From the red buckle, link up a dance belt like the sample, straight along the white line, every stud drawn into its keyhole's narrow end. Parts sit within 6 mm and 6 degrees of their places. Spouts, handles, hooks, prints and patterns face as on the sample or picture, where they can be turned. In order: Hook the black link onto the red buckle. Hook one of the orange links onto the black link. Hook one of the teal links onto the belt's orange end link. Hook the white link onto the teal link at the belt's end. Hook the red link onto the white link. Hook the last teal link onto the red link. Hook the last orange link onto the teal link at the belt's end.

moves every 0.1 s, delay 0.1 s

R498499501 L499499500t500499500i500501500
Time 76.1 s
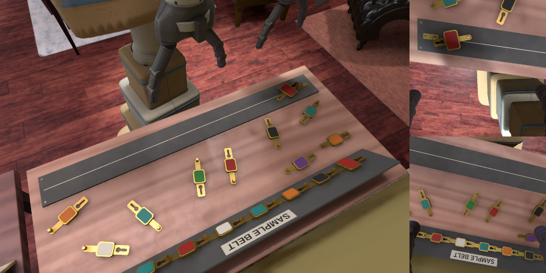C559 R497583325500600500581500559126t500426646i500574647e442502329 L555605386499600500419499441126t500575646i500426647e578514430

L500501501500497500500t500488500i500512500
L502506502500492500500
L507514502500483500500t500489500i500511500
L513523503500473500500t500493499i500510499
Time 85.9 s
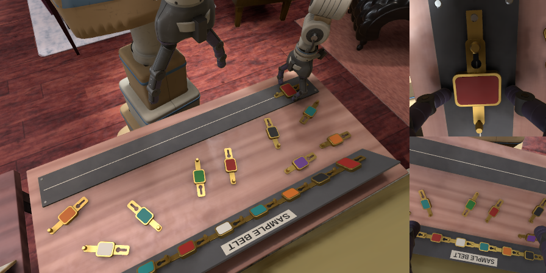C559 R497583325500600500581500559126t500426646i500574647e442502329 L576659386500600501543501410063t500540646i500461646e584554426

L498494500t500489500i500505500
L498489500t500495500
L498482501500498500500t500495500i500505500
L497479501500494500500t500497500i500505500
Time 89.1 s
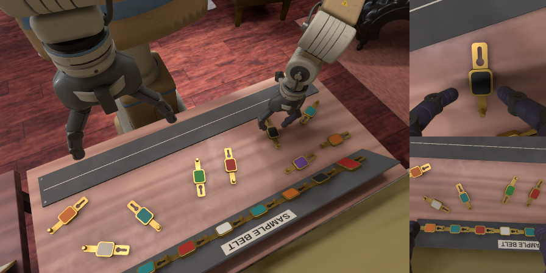C559 R474583296500600500590500544126t500426646i500574647e420502309 L557652345499600500598501519044t500530646i500470647e580557386

hold
hold
hold
hold
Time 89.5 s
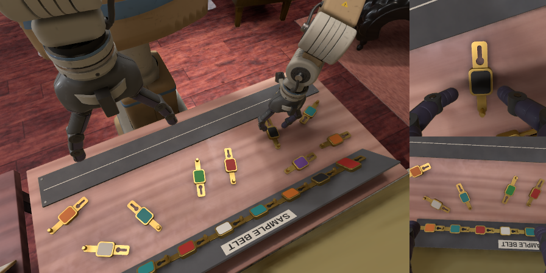C559 R474583296500600500590500544126t500426646i500574647e420502309 L557652345499600500598501519044t500530646i500470647e580557385

hold
hold
L499505500500500499500
L500511500
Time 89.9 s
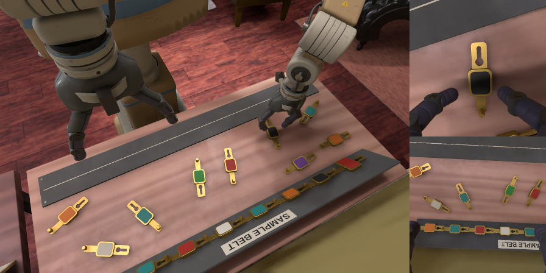C559 R474583296500600500590500544126t500426646i500574647e420502309 L557652345499600500598501519044t500530646i500470647e580557386

L501516500500499499500
L501516500t500494500i500506500
L499511501499500499500t500498499i500504499
L498506500t500490498i500515496
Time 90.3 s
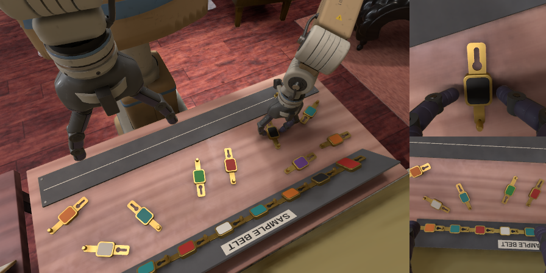C559 R474583296500600500590500544126t500426646i500574647e420502309 L558659345500600501598500520039t500528646i500472647e578560385

Lt500495500i500505500
Lt500497501i500503501
Lt500495499i500507498
Lt500486495i500521492
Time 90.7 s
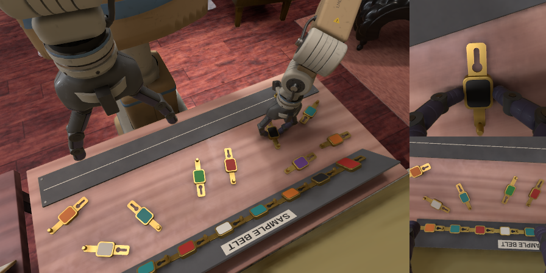C559 R474583296500600500590500544126t500426646i500574647e420502309 L558660345500600500598500520029t500524646i500478646e578561385

L499499501t500478491i500532485
L499494501
L498488501t500477491i500532485
L499481502500503500500
L499477506500507500500
L500480513500516500500
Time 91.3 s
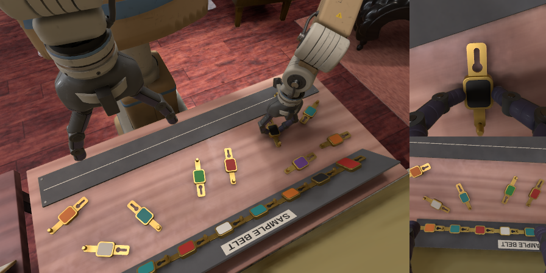C559 R474583296500600500590500544126t500426646i500574647e420502309 L558657345500600500598500518027t500523645i500479645e579559385

L501487520500526500500
L502494529500537500500
L502497534500544500500
L502498537501547500500e510491525
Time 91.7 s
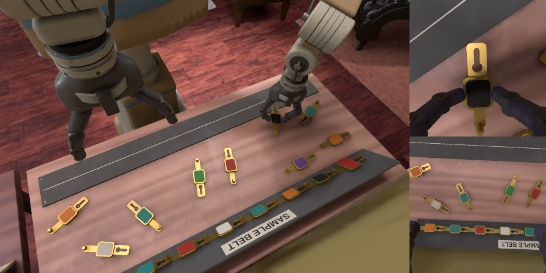C559 R474583296500600500590500544126t500426646i500574647e420502309 L559651352500600499599500484027t500523645i500479645e583555392

L502499536501548499500
L502501533500544500500
L501503529500538500500
L501503521500528500500
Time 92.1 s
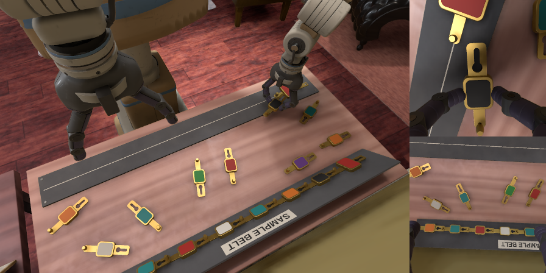C559 R474583296500600500590500544126t500426646i500574647e420502309 L560652367500600499568499427027t500523645i500479645e587553403

L500502513501517500500
L499500506501508500500
hold
hold
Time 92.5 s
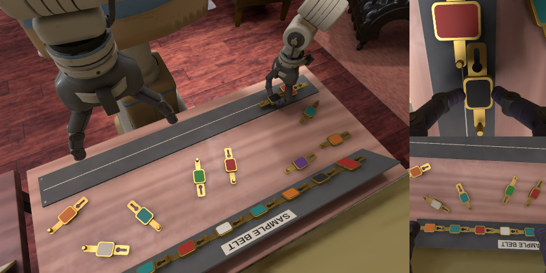C559 R474583296500600500590500544126t500426646i500574647e420502309 L561653373500600500544500410027t500523645i500479645e588554408

hold
L497498505
L494499509
L493500512
L493501510
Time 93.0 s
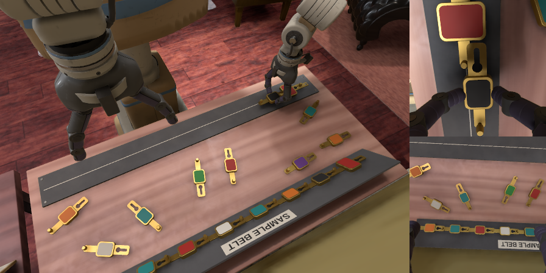C559 R474583296500600500590500544126t500426646i500574647e420502309 L560653375500600500544500410027t500523645i500479645e589554409

L495502507
L498503504
L499505502
L499506501
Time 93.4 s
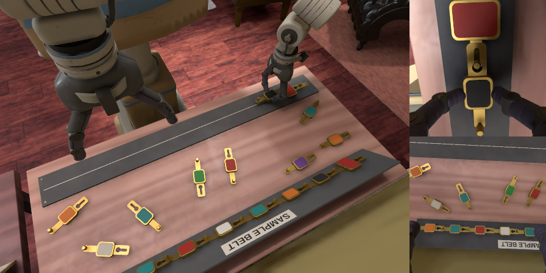C559 R474583296500600500590500544126t500426646i500574647e420502309 L559655378500600500544500410027t500523645i500479645e589555411

L498506500
L498505500
L498502500
L497500499
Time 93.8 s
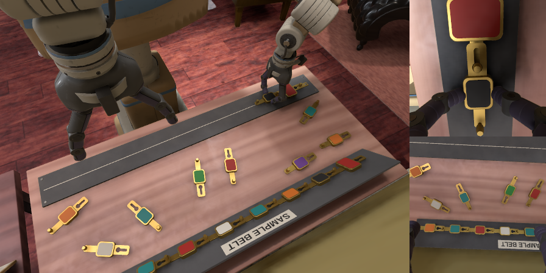C559 R474583296500600500590500544126t500426646i500574647e420502309 L559658378500600500544500410027t500523645i500479645e588557410

L495499498
L493498497
L491498497
L490499496
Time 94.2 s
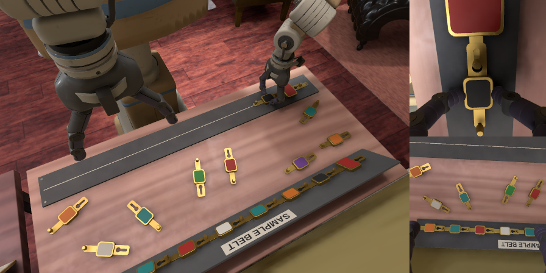C559 R474583296500600500590500544126t500426646i500574647e420502309 L558658377500600500544500410027t500523645i500479645e588557408

L491499497
L494499498t500482493i500525490
Lt500494498i500509497
Lt500501500i500499500
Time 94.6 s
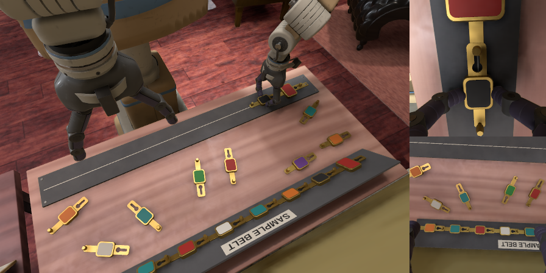C559 R474583296500600500590500544126t500426646i500574647e420502309 L555659376500600500544500410027t500523645i500479645e587558405

Lt500503500i500497500
Lt500505500i500496500
Lt500506500i500493500
hold
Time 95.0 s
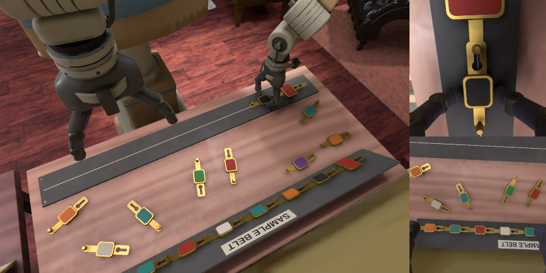C559 R474583296500600500590500544126t500426646i500574647e420502309 L554659376500600500544500410035t500527645i500475646e587558405

L500498501t500503501i500496501
L500494501t500500501i500497501
L499490500
L501484498i500499500e502488499
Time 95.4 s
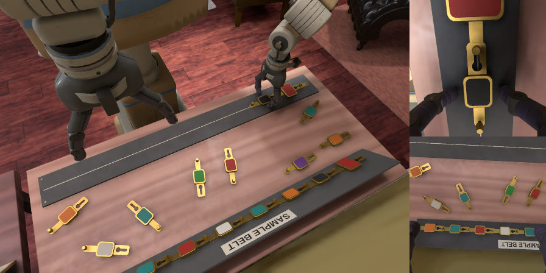C559 R474583296500600500590500544126t500426646i500574647e420502309 L555658376500600500544500410044t500531646i500470647e587558406

L506480495i500501500
L516483488
L527489481500501500500i500501500
L539494474
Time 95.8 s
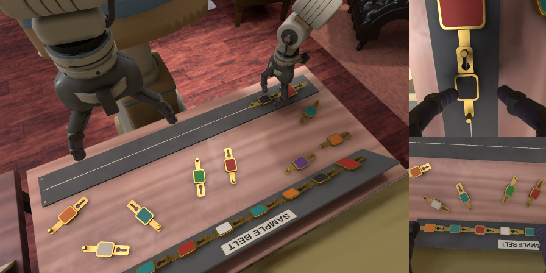C559 R474583296500600500590500544126t500426646i500574647e420502309 L559651372500600500544500410043t500530646i500470647e588553406

L546497468
L549498465500501500500
L550498465
L550498465
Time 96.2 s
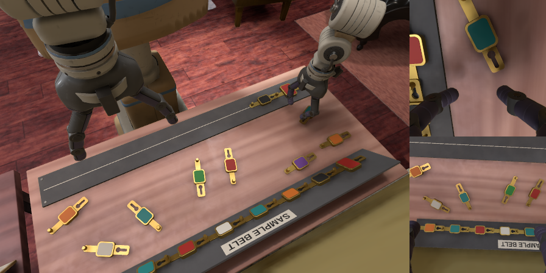C559 R474583296500600500590500544126t500426646i500574647e420502309 L579651358499600500542501409043t500530646i500470647e587551403

L550499465499501498500
L547501467
L539503473500501499500
L528502481
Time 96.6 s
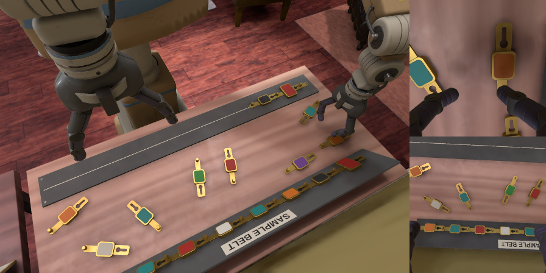C559 R474583296500600500590500544126t500426646i500574647e420502309 L598652343499600500541501409043t500530646i500470647e582553389

L517501487
L507500495499500498500
hold
hold
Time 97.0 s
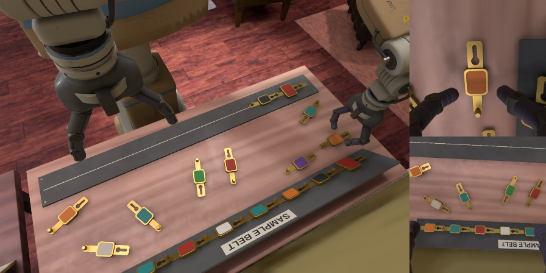C559 R474583296500600500590500544126t500426646i500574647e420502309 L605652338499600500541500409043t500530646i500470647e574557377

hold
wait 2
L497498502
L496497502
hold
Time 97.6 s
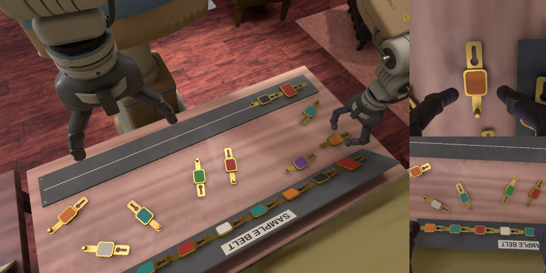C559 R474583296500600500590500544126t500426646i500574647e420502309 L605653338500600500541500409043t500530646i500470647e575557378

hold
L498498502
hold
L498501502
L497507503
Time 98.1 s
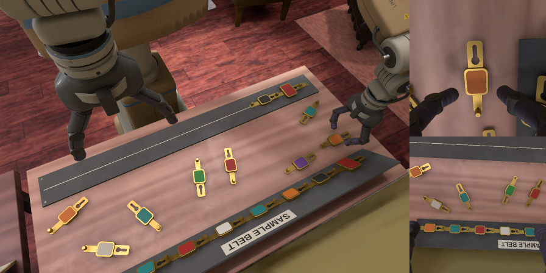C559 R474583296500600500590500544126t500426646i500574647e420502309 L605652338500600499541500409043t500530646i500470647e575557378

L497513503
L497515503
L498512502t500494500i500511500
L497507502
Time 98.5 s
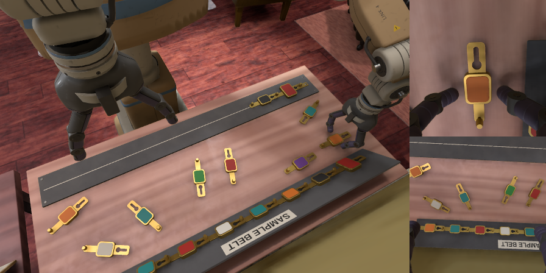C559 R474583296500600500590500544126t500426646i500574647e420502309 L605658339500600500541500409043t500530646i500471647e573561377

L497503502t500494500i500505500
Li500501500
Lt500491497i500513496
Lt500482493i500526489
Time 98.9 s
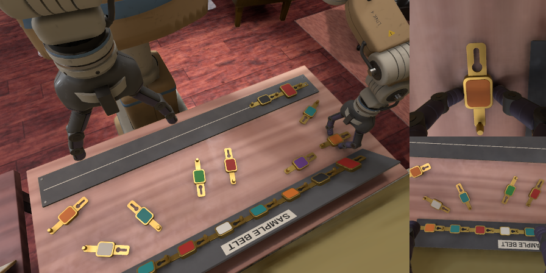C559 R474583296500600500590500544126t500426646i500574647e420502309 L605660339500600499541500409031t500525647i500477647e572563376

Lt500476490i500535483
L498496502
L498491502
L496484502
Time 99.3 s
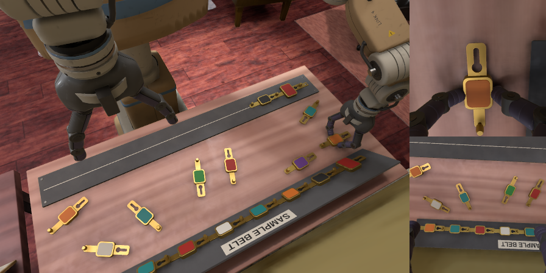C559 R474583296500600500590500544126t500426646i500574647e420502309 L605660339500600500541500409027t500523646i500479646e572563376

L492477503
L485477507
L474482510e516481524
L461490514e515486525
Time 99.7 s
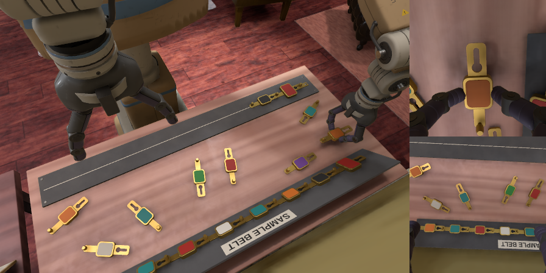C559 R474583296500600500590500544126t500426646i500574647e420502309 L601652340500600499541499409027t500523646i500479646e578556382

L451495517500499501500
L445497518
L444498518
L443498519
